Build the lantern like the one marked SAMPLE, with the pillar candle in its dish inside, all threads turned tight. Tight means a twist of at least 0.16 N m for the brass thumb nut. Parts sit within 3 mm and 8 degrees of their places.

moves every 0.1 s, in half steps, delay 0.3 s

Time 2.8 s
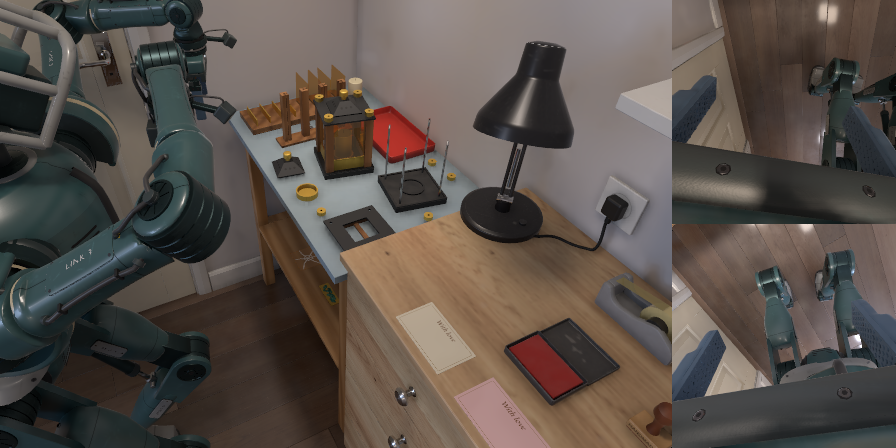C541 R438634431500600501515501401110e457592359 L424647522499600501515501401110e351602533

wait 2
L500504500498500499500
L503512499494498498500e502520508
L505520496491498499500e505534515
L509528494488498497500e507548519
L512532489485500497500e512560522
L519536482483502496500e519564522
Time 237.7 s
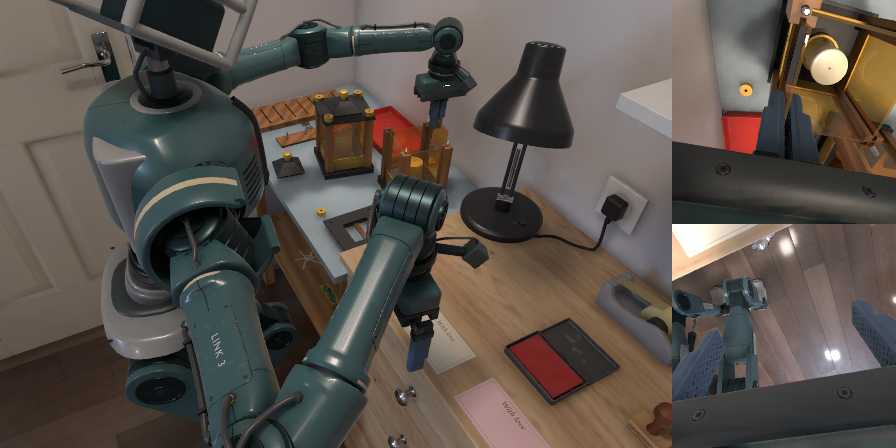C541 R521642356500600500528500404110e484611295 L562661518500600502404500473002e488615528

hold
hold
L500500500500500500511
hold
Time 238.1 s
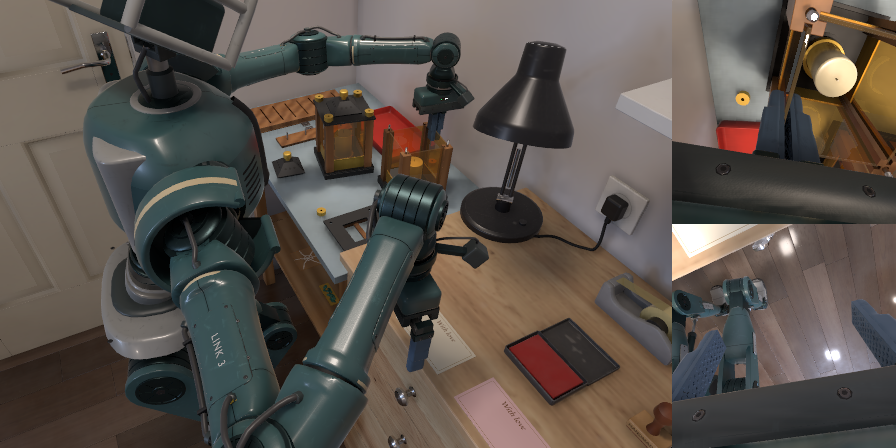C541 R521642356500600500528500404110e484611295 L562667518500600502404500473002e488617528

hold
hold
hold
hold
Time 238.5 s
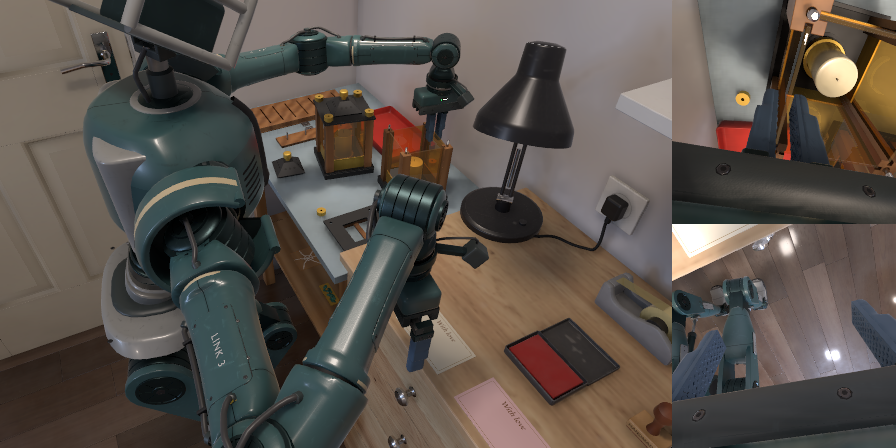C541 R521642356500600500528500404110e484611295 L562667518500600502404500473013e488617528

hold
L500486500e499484502
L500472500
L500456500
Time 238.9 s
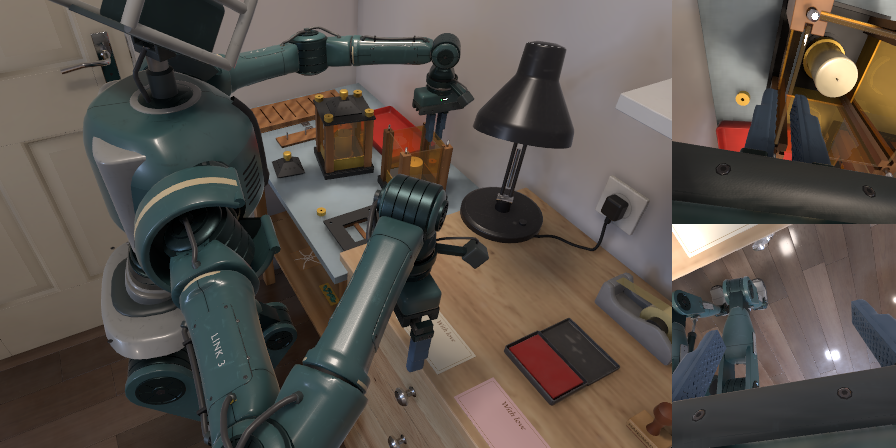C541 R521642356500600500528500404110e484611295 L562667518500600502404500473013e488617528

L496452495500500500535
L487456480
L472468463500498500500
L457472441
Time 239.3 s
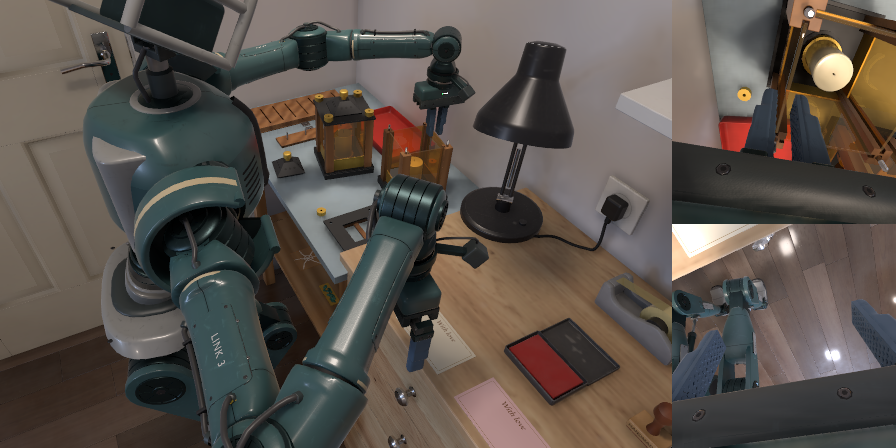C541 R521642356500600500528500404110e484611295 L562660518500600502404500473013e488613528

L447470424500496500500
L441472418501494503500
L438480416501494503500
L438498419499492502500e493502507
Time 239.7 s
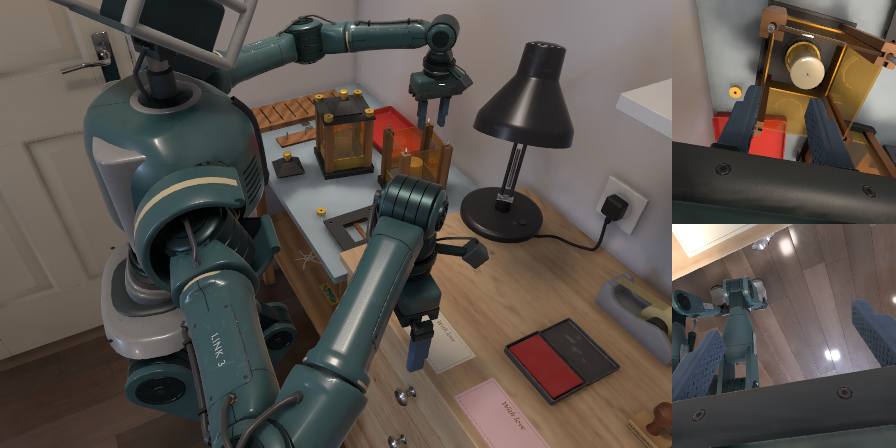C541 R521642356500600500528500404110e484611295 L555653508501600502404501472048e484611532

L439520422499492502500e493508507
L443544427499492502500
L448562433499492502500
L455576442499492502500
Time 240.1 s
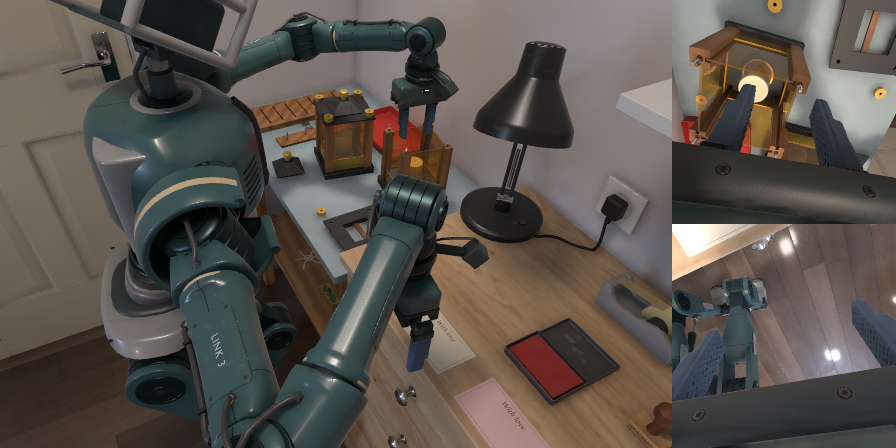C541 R521642356500600500528500404110e484611295 L543651491501600502406501466048e483612533

L459584449500492500500
L467590462500492500500
L476596475500492500500
L488596492500492500500
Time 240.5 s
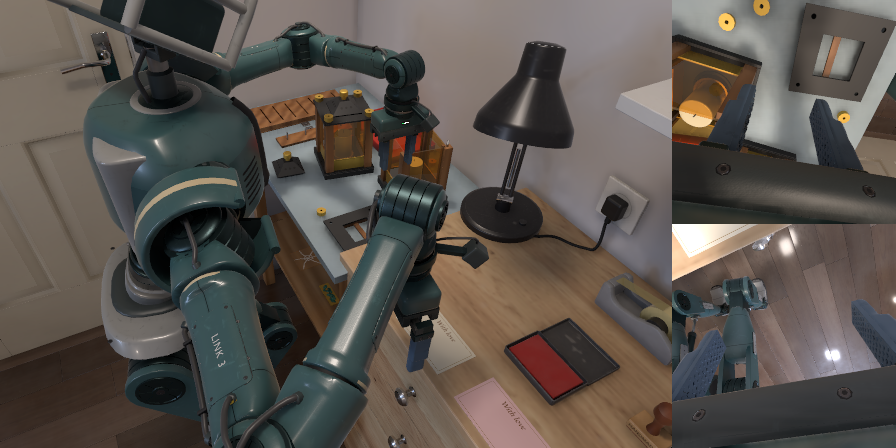C541 R521642356500600500528500404110e484611295 L533665478500600502408501461048e483619533

L497588505500494500500
L501568510e492524502
L499542504
L502518501
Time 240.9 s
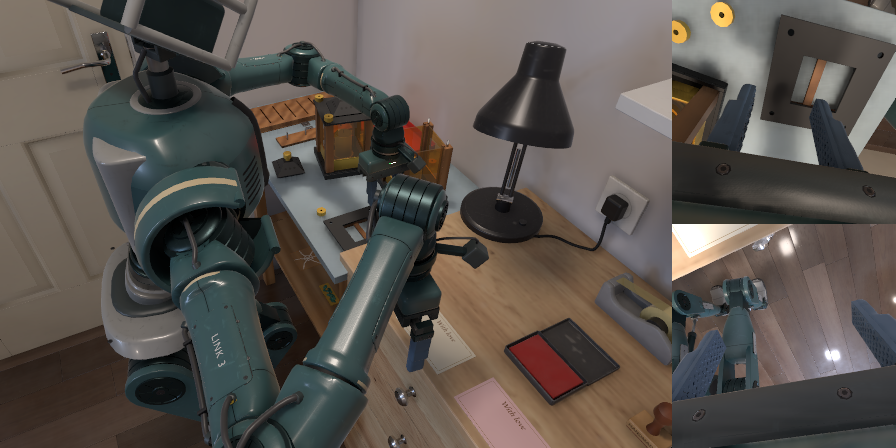C541 R521642356500600500528500404110e484611295 L528684474500600502410501456048e482629532

L500506500
hold
hold
L497508501
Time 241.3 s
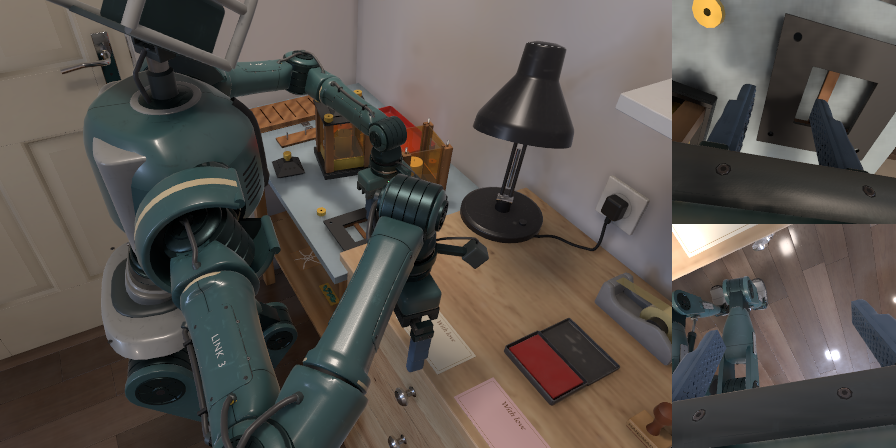C541 R521642356500600500528500404110e484611295 L528692475500600502410501456048e481631532

L496516502500502500500
L494526501
L496530502500502500500
L499528502
L500522500
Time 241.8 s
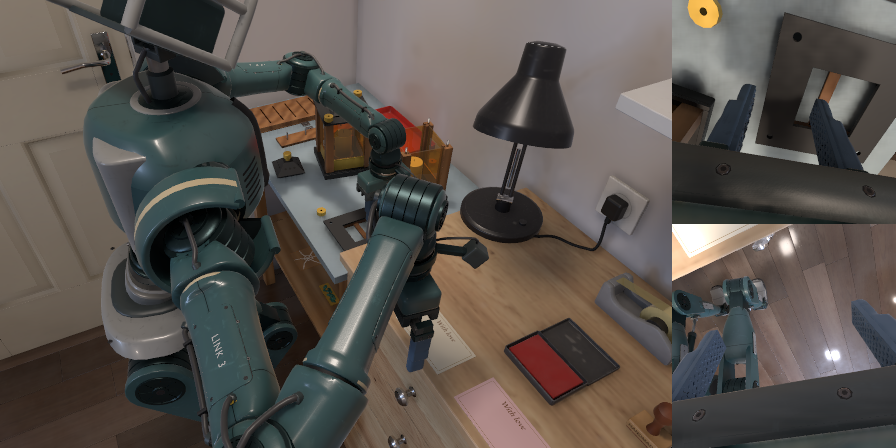C541 R521642356500600500528500404110e484611295 L528694475500600502410501457048e481633532

hold
L500504500
hold
L500500500500500500478
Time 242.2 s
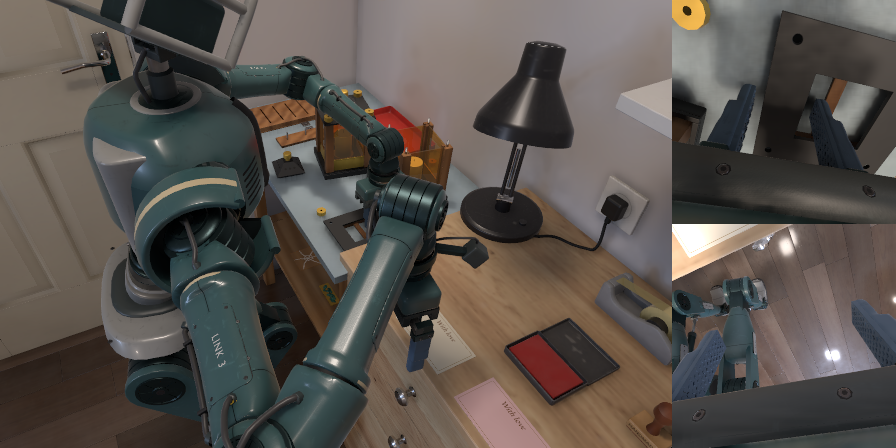C541 R521642356500600500528500404110e484611295 L527700475500600502410501457048e480635531

hold
hold
hold
hold
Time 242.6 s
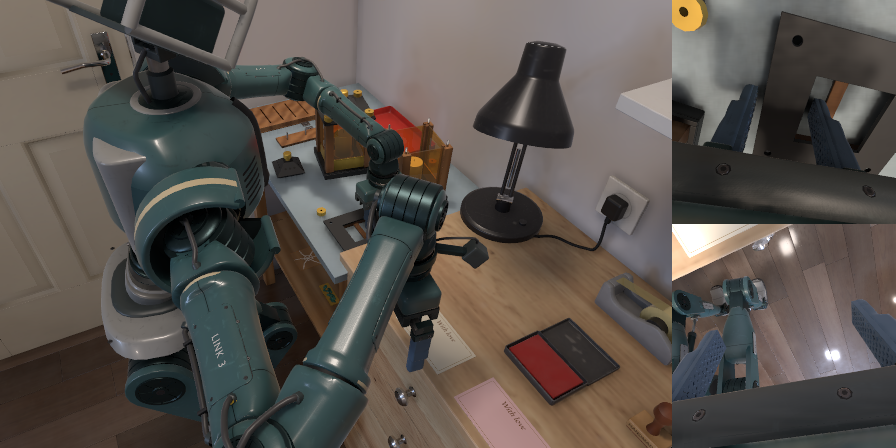C541 R521642356500600500528500404110e484611295 L527700475500600502410501457036e480635531

hold
hold
L500500500500500500490
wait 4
L500486500
L500466500
L502434501
L501410503
L505394510499502502500
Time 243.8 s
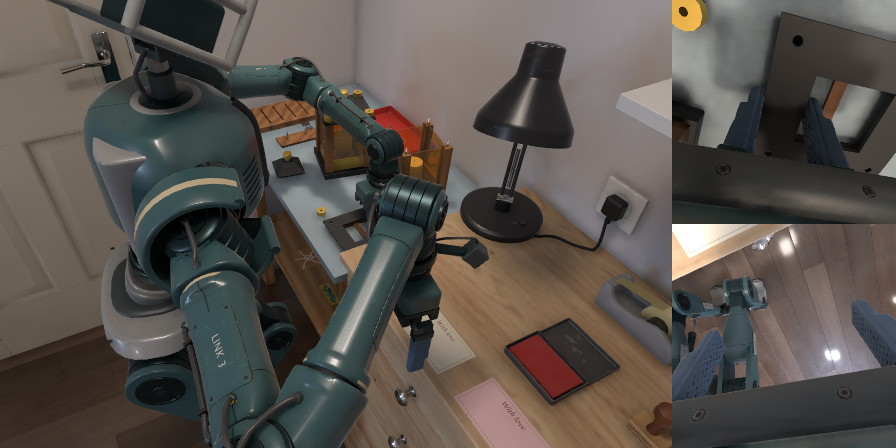C541 R521642356500600500528500404110e484611295 L527698475500600502410501457033e480633532

L510390518e501444513
L518392531500504500500e500442512
L523398541500506500500e494448513
L526406548e492456512
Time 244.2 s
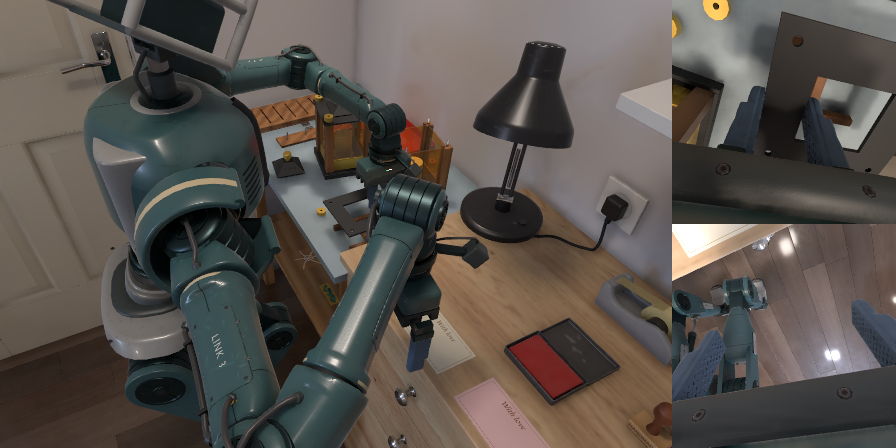C541 R521642356500600500528500404110e484611295 L528679476500600502409501458033e481624534

L527414551500504500500e495458508
L530444556500506500500e495472508
L538472566500508500500e493486507
L545496582500508500500e490494508
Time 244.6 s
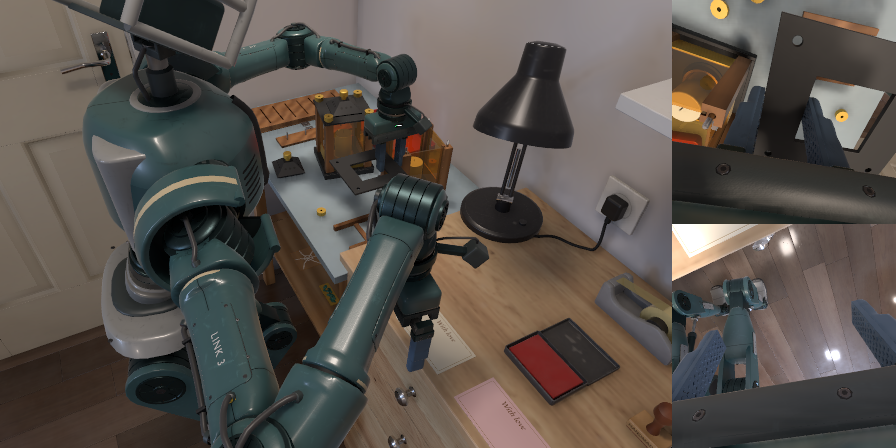C541 R521642356500600500528500404110e484611295 L533659485500600502408501460033e480614536

L551504593501508498500
L553506594501508498500
L549506587500508500500
L537506565500506500500
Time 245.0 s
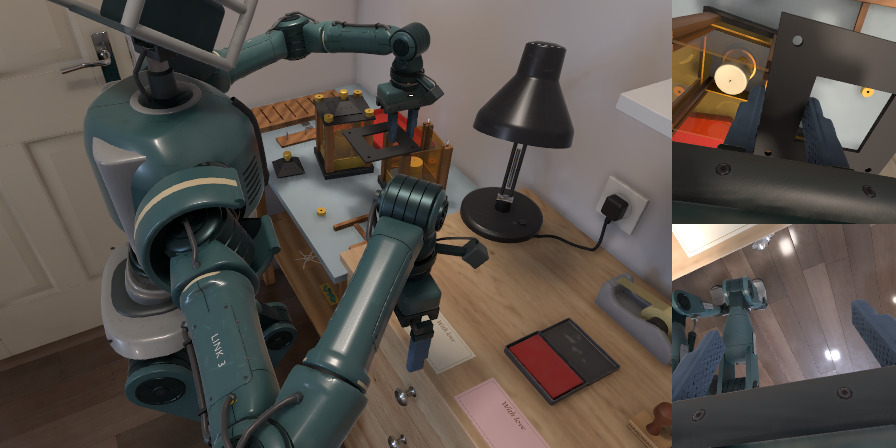C541 R521642356500600500528500404110e484611295 L540653498500600502406500465033e478612538

L523504541501504498500
L511502519
hold
hold
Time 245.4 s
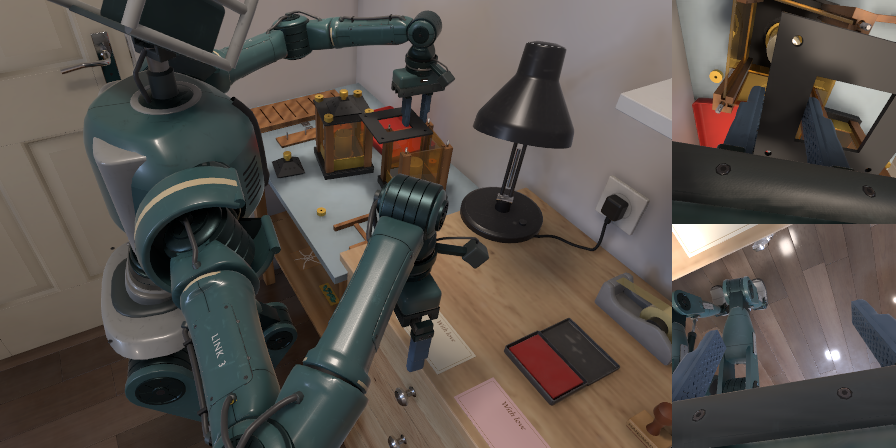C541 R521642356500600500528500404110e484611295 L550654516500600501405500470033e479612537

hold
L512500493
L528502487499502502500
L546504480501502503500
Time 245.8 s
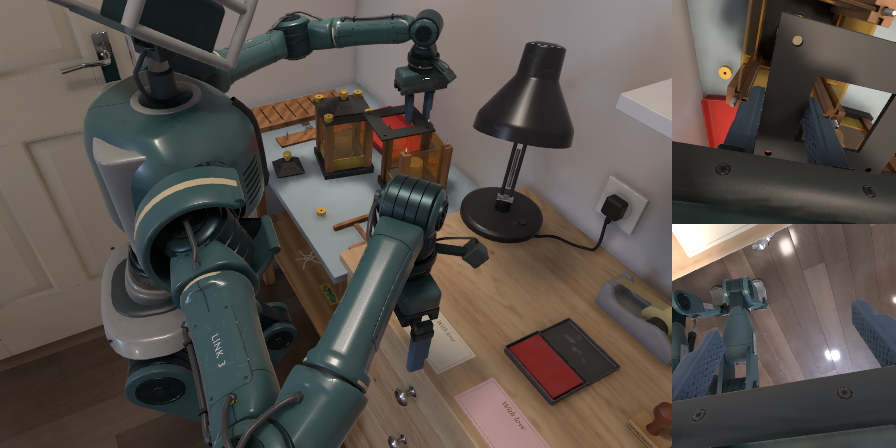C541 R521642356500600500528500404110e484611295 L550655518501600502404501471033e479612537

L556506477
L546510480
L527512489
L509510497
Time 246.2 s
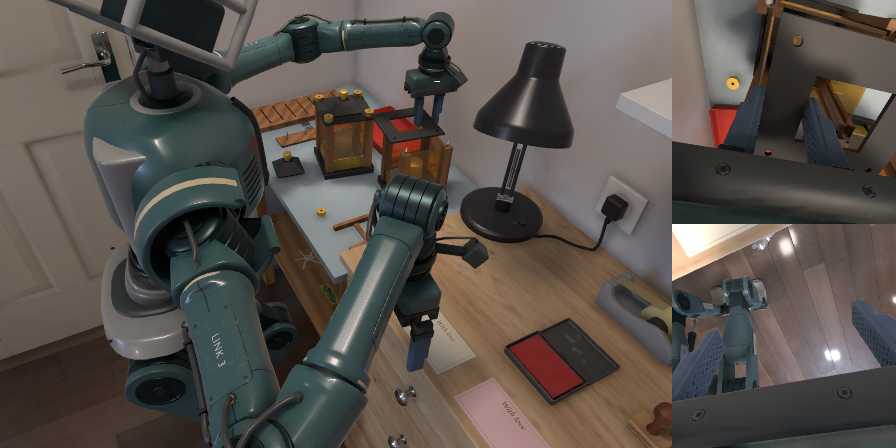C541 R521642356500600500528500404110e484611295 L559655514499600502404500472033e487612529

hold
hold
L500498500
hold
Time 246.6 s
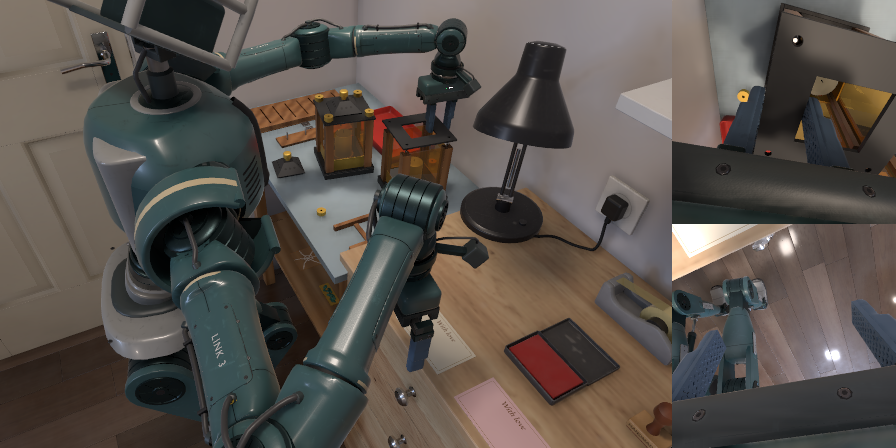C541 R521642356500600500528500404110e484611295 L562657513500600502404501472033e489612526

L500500500499502502500
L500504500
L500506500
L500508500
L500508500
L498510499
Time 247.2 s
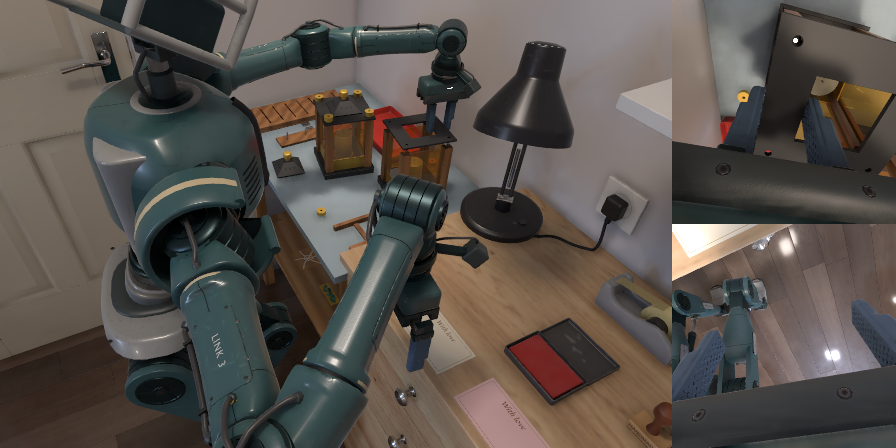C541 R521642356500600500528500404110e484611295 L563658513499600502404500473033e490613526

L498510499
L500508500
L500508500
L500508500
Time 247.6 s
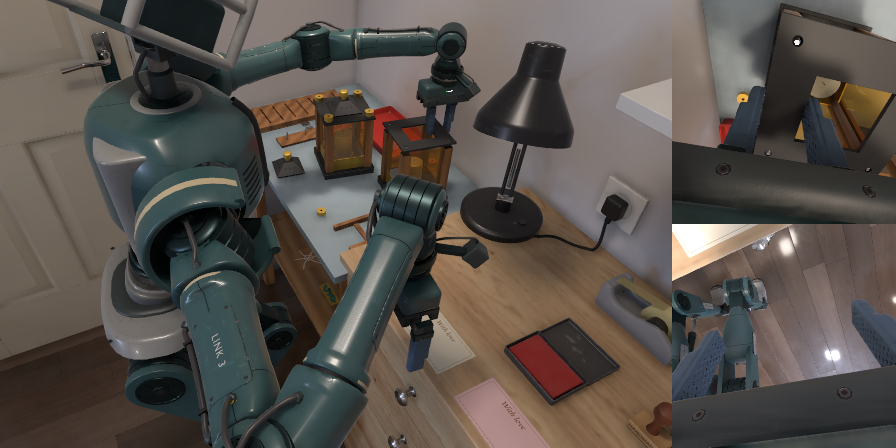C541 R521642356500600500528500404110e484611295 L563660513499600502404500472033e489614526

L500498500
hold
hold
hold
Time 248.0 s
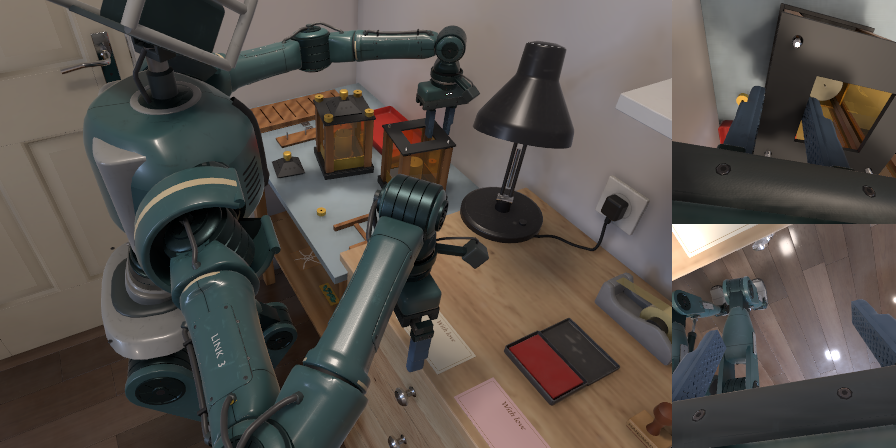C541 R521642356500600500528500404110e484611295 L563661513500600502404500473033e489614526

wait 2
L501498498
L502498497
L501500498
L498502499
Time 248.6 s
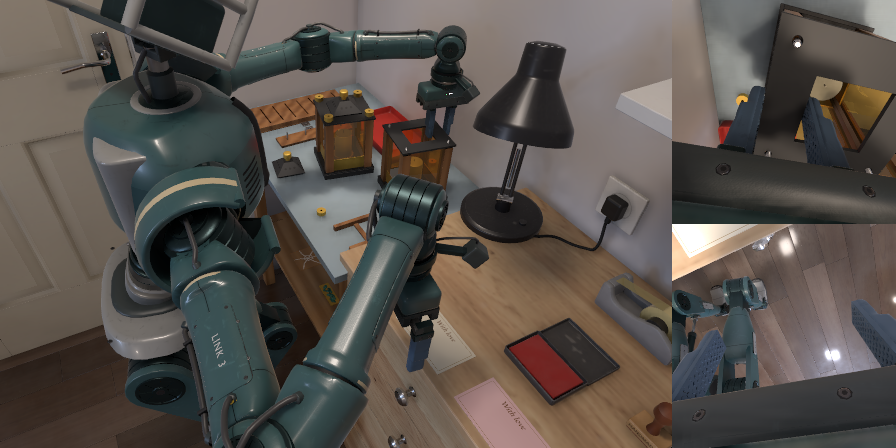C541 R521642356500600500528500404110e484611295 L563661513499600502404500472033e490614526

L494502501
L493502503
L497502501
L501502498
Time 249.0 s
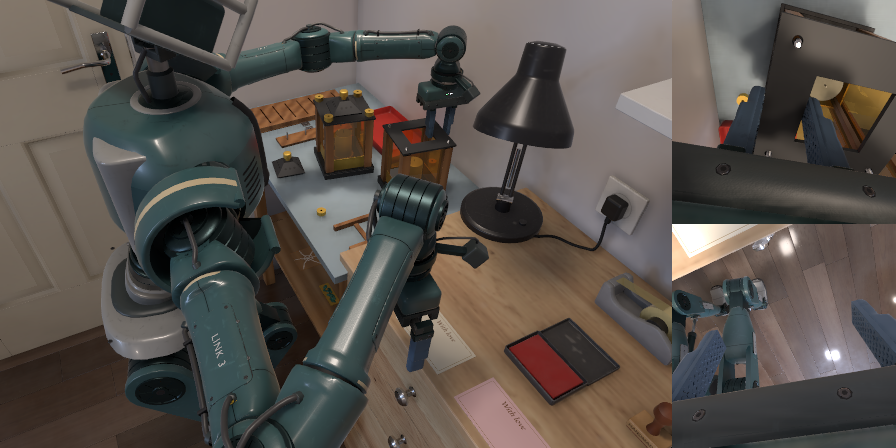C541 R521642356500600500528500404110e484611295 L563661513500600502404500473033e489614526

hold
hold
L502500504
L504498505
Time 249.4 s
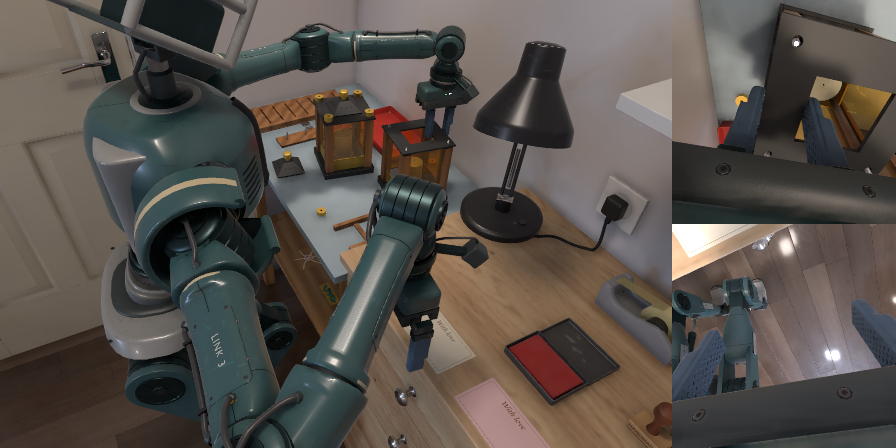C541 R521642356500600500528500404110e484611295 L562661513499600502404500472033e489615526

L502498501
L498498496
L497498493
L496500495
L499500497
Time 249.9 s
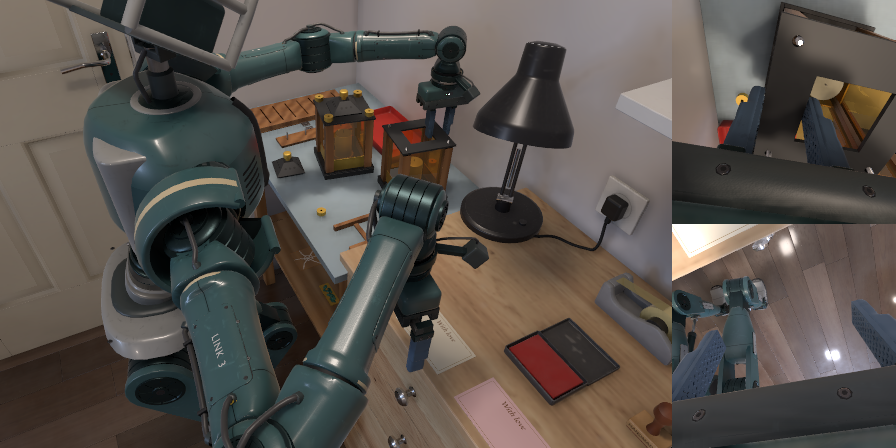C541 R521642356500600500528500404110e484611295 L563661513499600502404500472033e490615526

L500500500
L502500501500500500500
hold
hold
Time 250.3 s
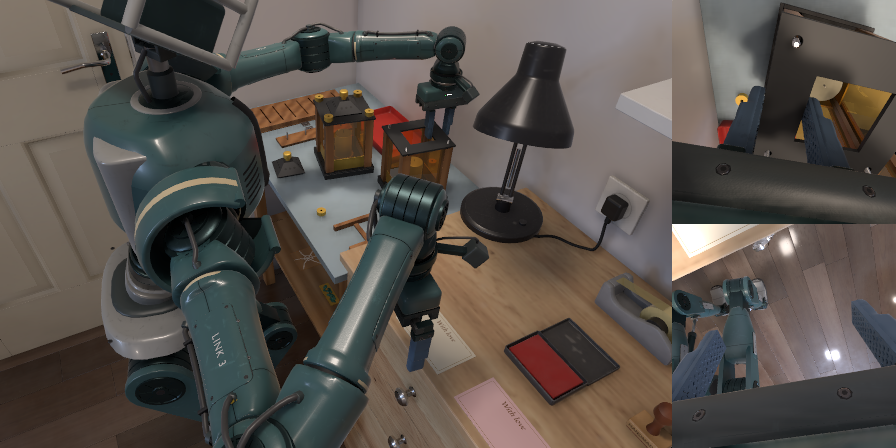C541 R521642356500600500528500404110e484611295 L562661513499600502404500472033e489615526

hold
hold
L498500499
hold
hold
L500500500
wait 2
L500502500
L498506499
hold
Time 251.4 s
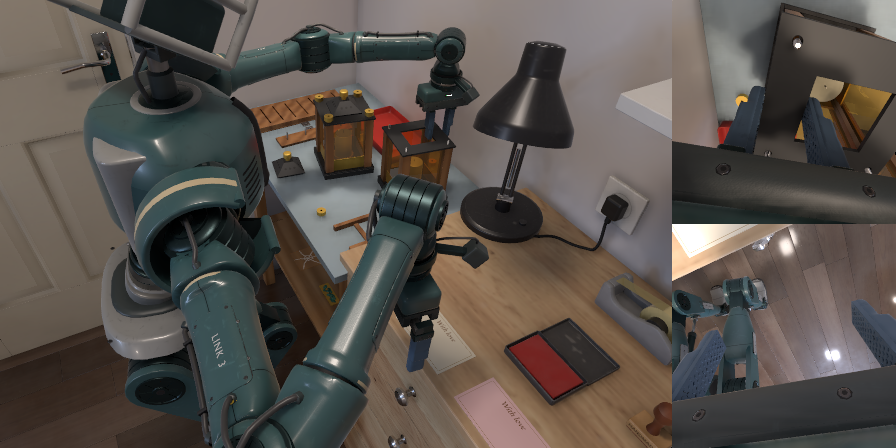C541 R521642356500600500528500404110e484611295 L563662513500600502404500472033e489615526

hold
hold
L500500500
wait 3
L500500500500500500512
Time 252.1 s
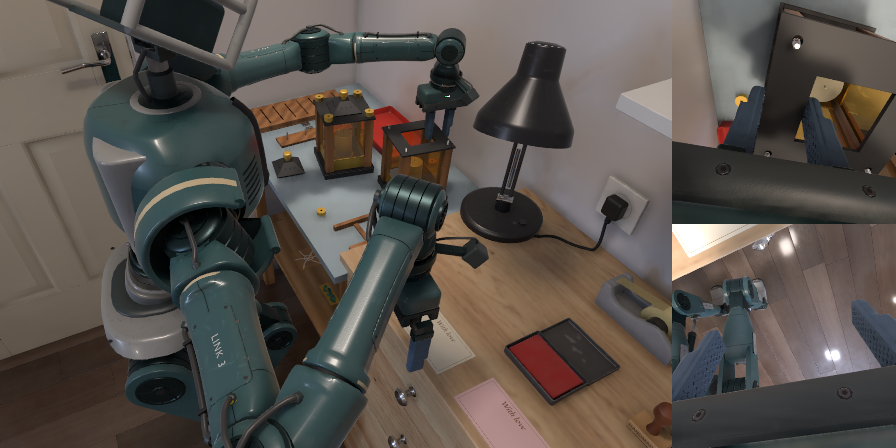C541 R521642356500600500528500404110e484611295 L562662513499600503404500472033e489615526

hold
hold
hold
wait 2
L500490500498500499500
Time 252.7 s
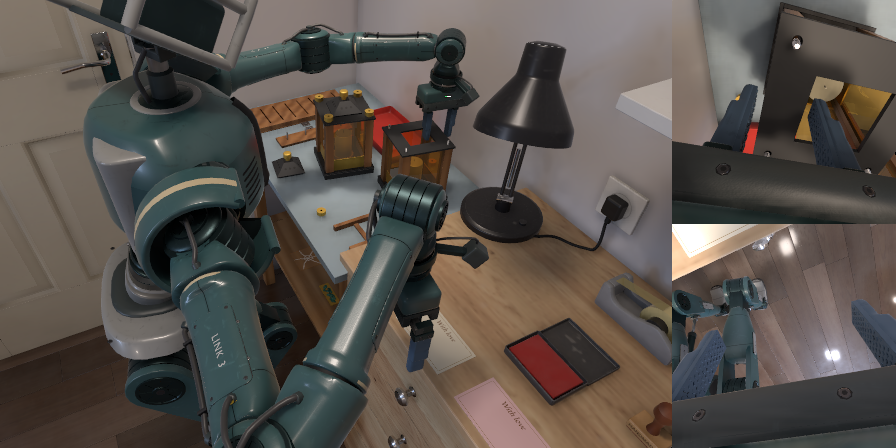C541 R521642356500600500528500404110e484611295 L562662513499600503404500472045e489615526

L499478497498498499485
L495466485500490500500
L490464467500478500500
L482470440500460500500
L475480417500444500500
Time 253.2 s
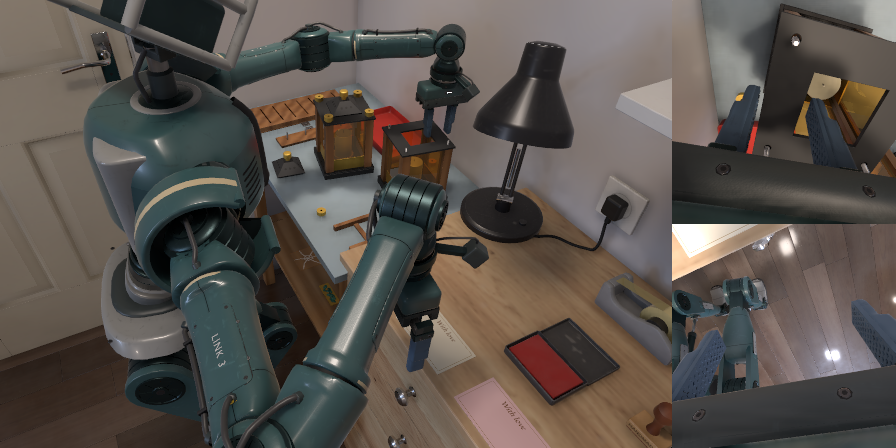C541 R521642356500600500528500404110e484611295 L562658512500600502405500469032e489614526

L471494402499434502500
L470508399499432502500
L471532405499434502500e511518483
L475552414500440500500
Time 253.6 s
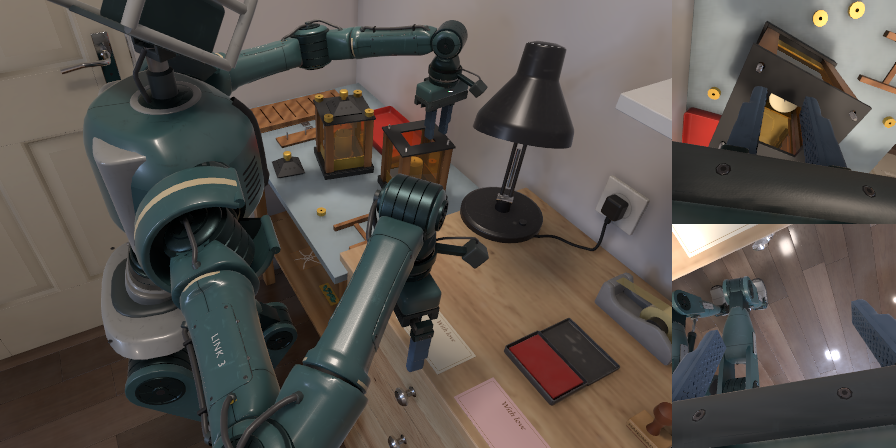C541 R521642356500600500528500404110e484611295 L558654496500600502422502438030e490613525

L479566426500450500500
L482568440499458502500
L489554459499470502500
L493534474500482500500
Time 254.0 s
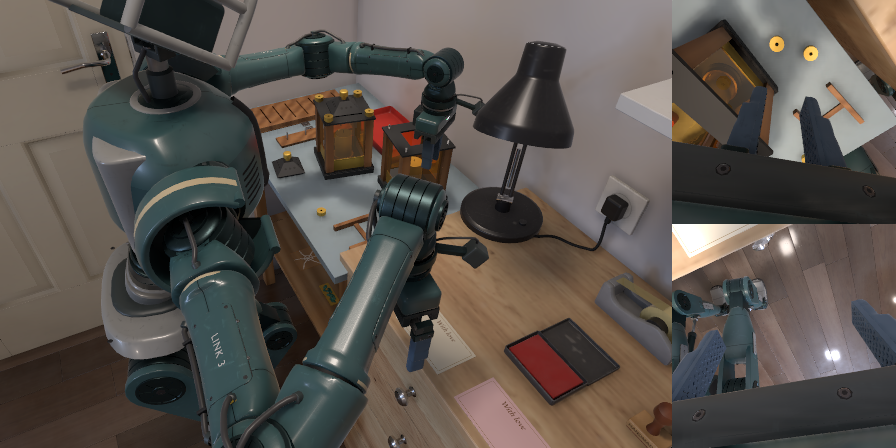C541 R521642356500600500528500404110e484611295 L553664478501600502454502411030e492619521

L498516489
hold
L500500500
hold
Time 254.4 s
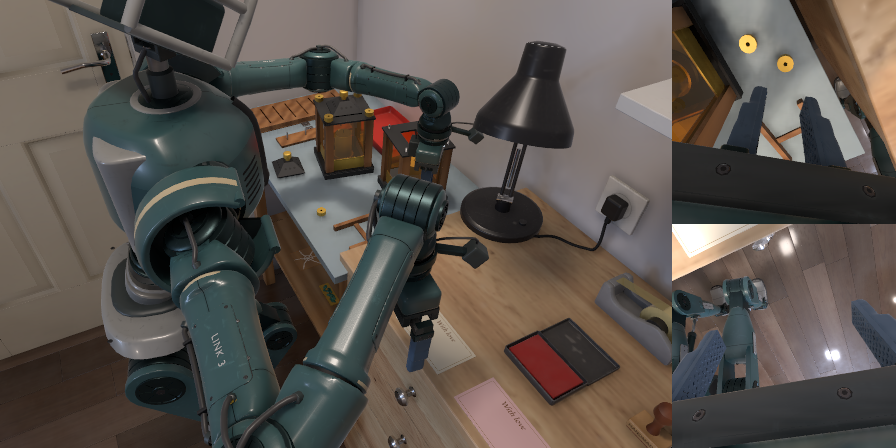C541 R521642356500600500528500404110e484611295 L551672472500600502468502405030e493624519

L500500500
L499508502
L497520501
L498536499
L498548499
L500554500
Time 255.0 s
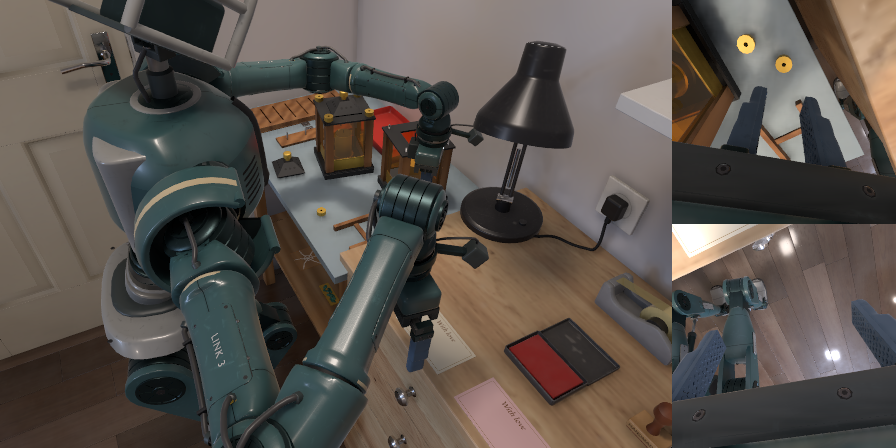C541 R521642356500600500528500404110e484611295 L551673472500600502468502405030e493625519

L500554500498498499500
L500554500
L500552500e498518496
L501540498
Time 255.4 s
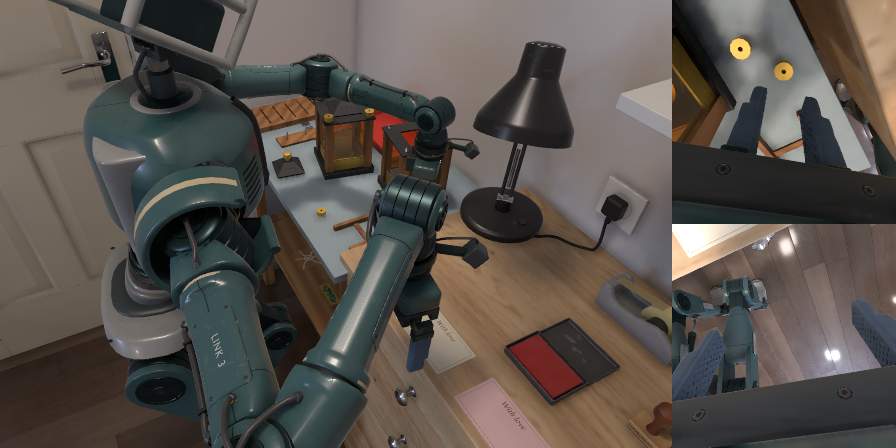C541 R521642356500600500528500404110e484611295 L551683472500600502468502405030e492630518

L501528498
L500514500
hold
hold
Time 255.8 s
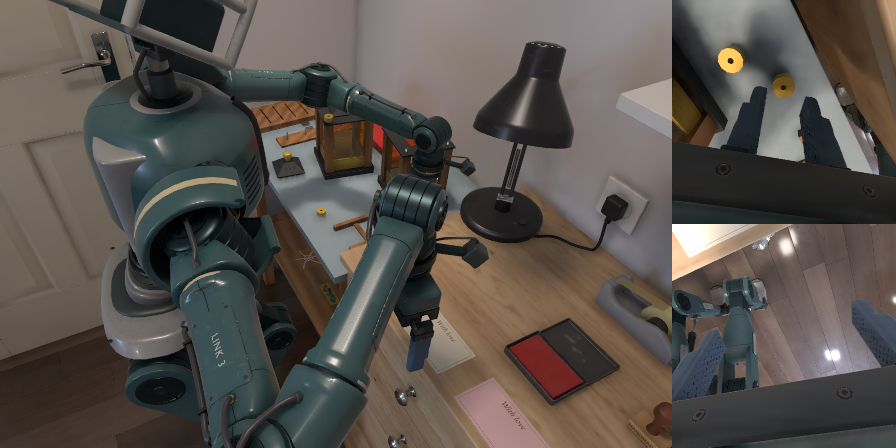C541 R521642356500600500528500404110e484611295 L551692472500600501468502405030e492633517

L500500500
hold
L500504500
L499512502502500501500
L499522502
